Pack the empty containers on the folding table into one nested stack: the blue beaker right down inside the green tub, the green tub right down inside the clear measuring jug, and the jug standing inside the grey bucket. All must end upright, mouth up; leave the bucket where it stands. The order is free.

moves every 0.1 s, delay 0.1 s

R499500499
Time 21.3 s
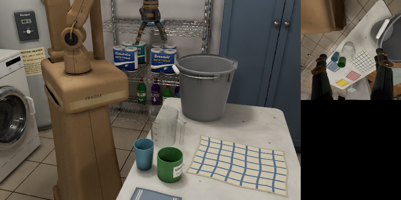C527 R502573534500600500586500551106t500437622i510562623m490562623e448517533

Rt500506503i500497501m500497501
Rt500527508i500483506m500483506
R500500498t500555507i500465509m500465509
Rt500576494i500455507m500455507
Rt500574479i500459502m500459502
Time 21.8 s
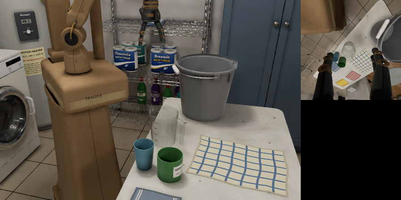C527 R502573534500600500586500550074t500460630i510549628m490549628e448517533

hold
hold
Rt500515489
Rt500514490
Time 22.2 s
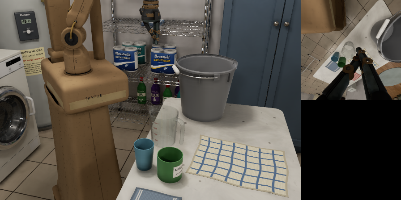C527 R502573534500600500586500550000t500519620i510519632m490519632e448517533

R500504493500505500500t500514489i500489499m500489499
R502510485500514499500t500513490
R504517475500523498500t500515488i500490499m500490499
R506523467499531497500t500514488i500493499m500493499
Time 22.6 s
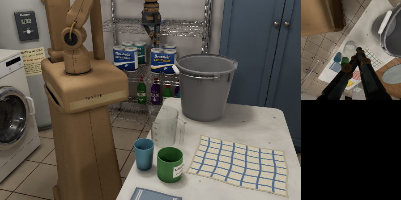C527 R503578528501600500595499532000t500517621i510519632m490519632e449517531

R507527461499536496500t500516487i500493499m500493499
R507529458499539496500
R507531457499540495500t500517486
R508531456499540494500t500516486
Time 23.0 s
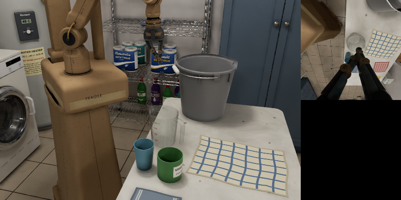C527 R506591510506600497596494474000t500517621i510519632m490519632e453520525

R508531456500540494500t500517485
R507531457500540494500t500516486i500494499m500494499
R507531457500540493500t500516485
R507531457501540492500
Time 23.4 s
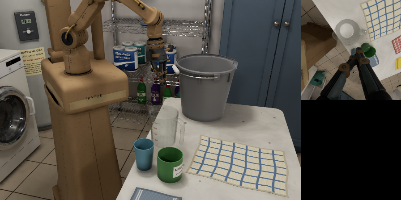C527 R509603493510599494569489428000t500516621i510518632m490518632e458525518

R506532457501539491500t500517484
R506532457501539490500t500515487
R507531457501539490500t500517485i500495500m500495500
R507531457502539489500t500515486
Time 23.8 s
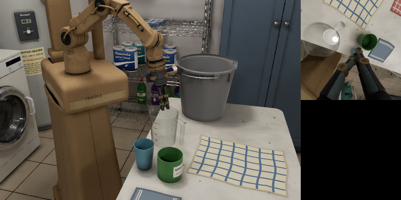C527 R513618474518598489514486402000t500515620i510518632m490518632e463535508

R506530460502538488500t500516485i500496500m500496500
R505528463501535488500
R504524467501530489500t500515486i500495500m500495500
R503520473501525490500t500514486
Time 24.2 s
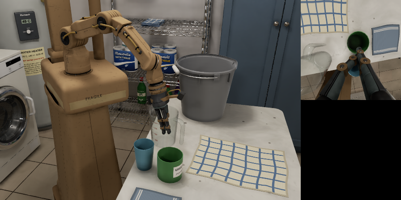C527 R516632456526595480453494412000t500517619i510519633m490519633e466552497

R503515479500520492500t500515485
R502511484500515494500t500513486i500496500m500496500
R501507491500508496500t500514486
R500502496500503498500t500513487
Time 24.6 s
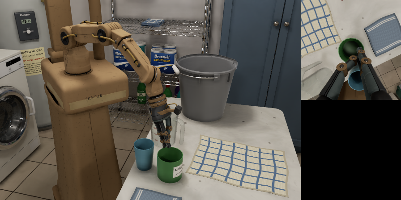C527 R517637449529593475435500424000t500518617i510521633m490521633e466558494

hold
Rt500513488i500495500m500495500
R500500500t500513487
Rt500513488
R499502499i500497500m500497500
R499510498499500499500t500512489i500498500m500498500
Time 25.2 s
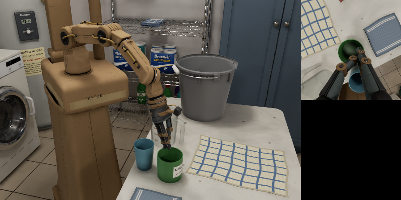C527 R517637449529592474434500425000t500518617i510520633m490520633e466559494

R499518496t500512488
R500520496499501499500t500511489
R500519498t500512489
R500517499t500511490
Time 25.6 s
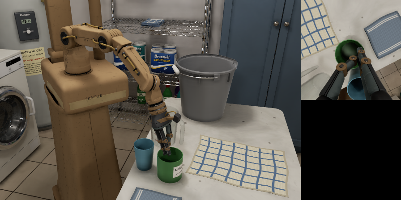C527 R517645447530591473433500426000t500518617i510521633m490521633e466567493

R500515499t500512489
R500514499t500511490
R500512499t500511489
R499510499t500511490
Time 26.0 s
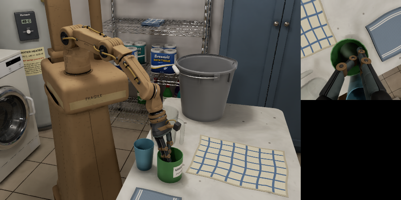C527 R517651447530591473433500426000t500518617i510521633m490521633e466572494

R499508499
Rt500510491
hold
Rt500511491
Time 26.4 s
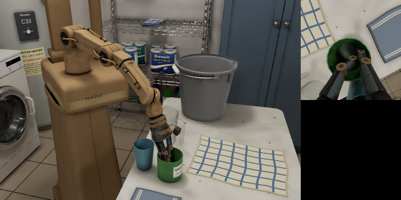C527 R517655447530591473433500426000t500518617i510521633m490521633e466577494

Rt500510491
Ri500497499m500497499
Rt500511491i500497499m500497499
R499500499t500510492i500497499m500497499
Ri500496499m500496499
Rt500512491i500496498m500496498
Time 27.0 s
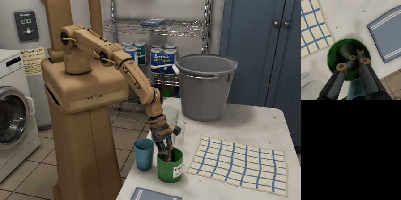C527 R518655447530591473433500426000t500517618i510520632m490520632e466577494

Rt500511491i500497499m500497499
Rt500510492
Rt500508494i500499499m500499499
Rt500483509i500513499m500513499
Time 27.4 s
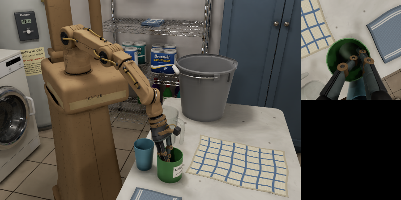C527 R517655447530591473433500426000t500519617i510520632m490520632e466577494

Rt500468513i500514499m500514499
Rt500469512i500518499m500518499
Rt500472507i500519498m500519498
Rt500474503i500519497m500519497
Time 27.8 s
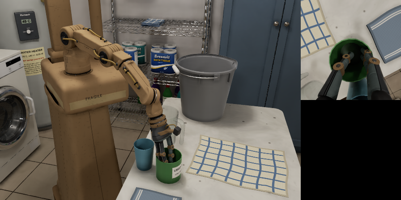C527 R517655447530591473433500426023t500495628i510532631m490532631e466577494

Rt500475501i500517496m500517496
Rt500478499i500515496m500515496
Rt500479498i500515495m500513496
Rt500473497i500516495
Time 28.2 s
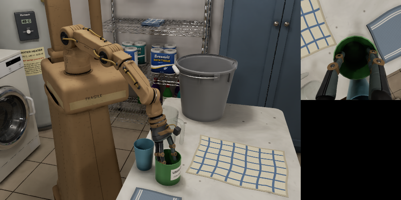C527 R517654447530591473433500426051t500478631i510543630m490543630e466577494

Rt500471497i500517495m500511496
Rt500471497i500522494m500513496
Rt500471496m500517496
Rt500474496i500523494m500523495
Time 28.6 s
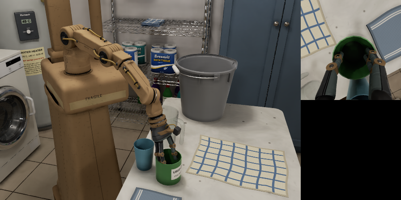C527 R517654447530591473433500426050t500474631i510540629m490537630e466577494

R500495499501499500500
R500486499502497501500
R501474501503494503500
R502464505504492504500
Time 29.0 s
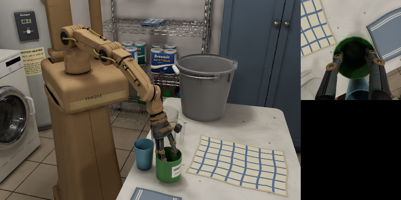C527 R518648447529593477437500423053t500474631i510541630m490540630e466573493

R503458509505490504500
R503455514505488504500
R503455519505488504500
R502457524505488503500
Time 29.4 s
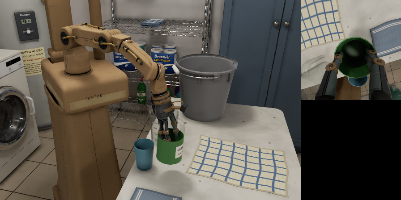C527 R519631452527595486448502414054t500474631i510542630m490542630e466564494

R500461529505487503500
R498466534505486503500
R496473539504486502500
R494480544502486501500
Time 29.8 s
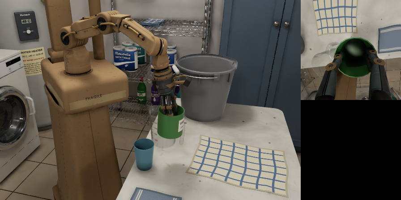C527 R519614468524597499469506405054t500474631i510543630m490543630e465544500

R493488546501486500500
R493494545500486499500
R493498540499487498500
R494500534499490498500
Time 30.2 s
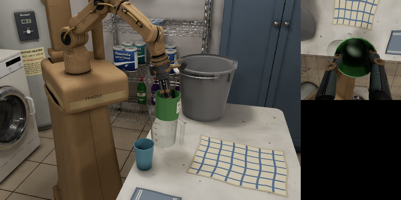C527 R517611486525597502487505401055t500474631i510543630m490543630e462534508

R495501526500492499500
R496500519500494499500
R497500511500496499500
R498500504
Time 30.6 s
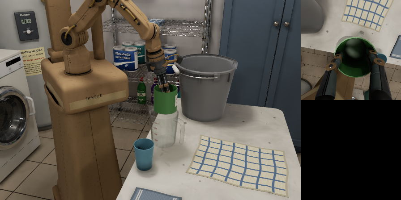C527 R515611496527596503498504400055t500474631i510543630m490543630e460528514

hold
hold
R500503502501504501500
R500508506503508501500
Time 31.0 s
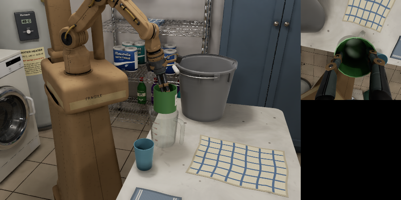C527 R515611498527596504496505400055t500474631i510543630m490543630e460528515

R500513508504511501500
R500519508504511501500
R500528505502507501500
R499536501
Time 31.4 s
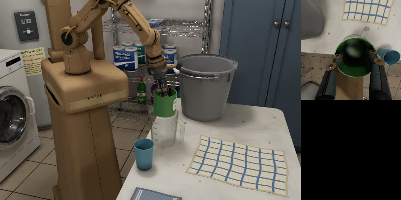C527 R516621501526597504482509402055t500474631i510543630m490543630e464531515

R499538500
R499536499
R499532499
R499529500
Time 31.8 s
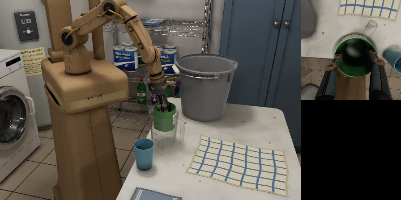C527 R516635501525597504481509402055t500474631i510543630m490543630e469539513

R499526500
R499522499
R499518499
R499515499
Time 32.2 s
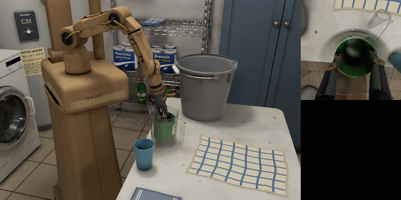C527 R516647501525597504482509402055t500474631i510543630m490543630e473547511

R499512499
R499508500
R499504500
hold
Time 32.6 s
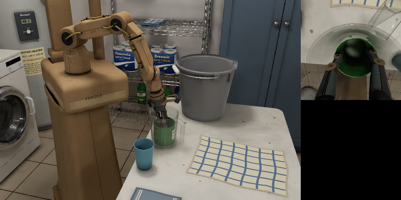C527 R516651501525597504481509402055t500474631i510543630m490543630e474552510

hold
Rt500497500i500498501m500497501
Rt500538492i500457499m500456499
Rt500562476i500455498m500452497
Rt500561472i500470499m500469499
Rt500533480i500491499
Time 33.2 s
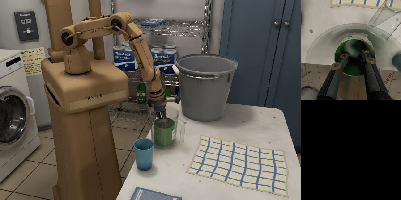C527 R516651501526597504481509402000t500511624i510512631m490511631e474552510

R499499499t500520486i500495499m500495499
R499498499t500516489i500495499m500495499
R499495500i500496500m500495499
R499485500t500515489i500492499m500496500
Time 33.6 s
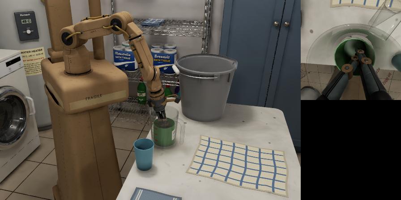C527 R516651501526597504481509402000t500516621i510517632m490516632e474552510

R499474499t500516488i500492499m500492499
R499462499t500514489i500496500m500493499
R499455498501501500500t500515488i500495499
R496460493501506503500t500515487
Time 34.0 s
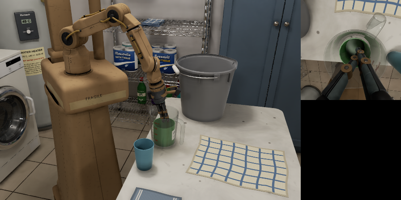C527 R516640501526597504481509402000t500517621i510518632m490517632e471543512

R492470484501511507500i500494499m500494499
R487481472501514509500t500517486
R482492462501515509500t500517485m500495500
R478503456501516509500m500494499
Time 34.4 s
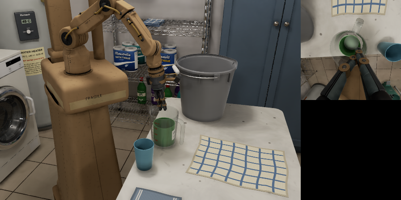C527 R512626494518598502467508406000t500516621i510517632m490517632e465535511

R477510454501517508500m500494499
R478515456501516507500m500492499
R478518459500515507500t500518484i500496500m500494499
R481518465499513505500t500516485
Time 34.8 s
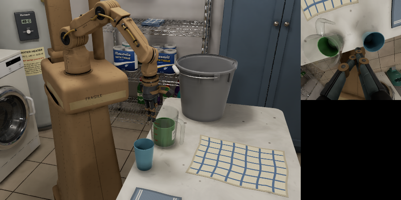C527 R501630473506600502442505419000t500515621i510517632m490516632e463545498

R485516471499511504500t500515485
R488512478499508503500t500516484
R491509484499506502500t500514486i500496500
R495505491t500516485
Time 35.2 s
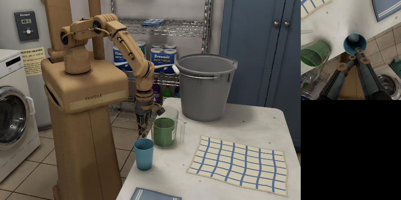C527 R495636462500600501430501429000t500515620i510517632m490515632e462553493

R498502497499501500500t500515485
Ri500497500
hold
Rt500513487i500495499m500499500
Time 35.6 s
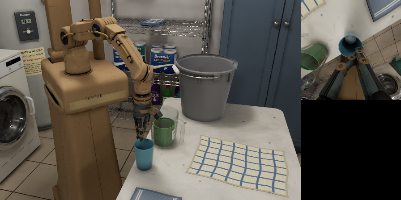C527 R494637460500600500429500430000t500515619i510516632m490515632e462553493

Rt500502495i500503500m500507501
Rt500477505i500521500m500524500
Rt500448507i500533497m500535497
Rt500429501i500540492m500541492
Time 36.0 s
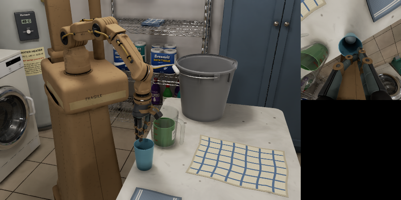C527 R494637460500600500429500430007t500505621i510527633m490526633e462553493

Rt500439495i500528493m500528493
Rt500463493m500517494
Ri500513495m500512495
Rt500495499i500510496
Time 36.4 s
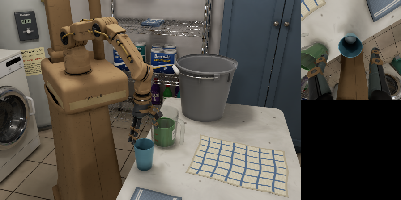C527 R494637460500600500429500430104t500437620i510556627m490555627e462553493

Rt500499501
hold
Rt500501501i500502499m500505498
R499502500t500507501i500496500m500501498
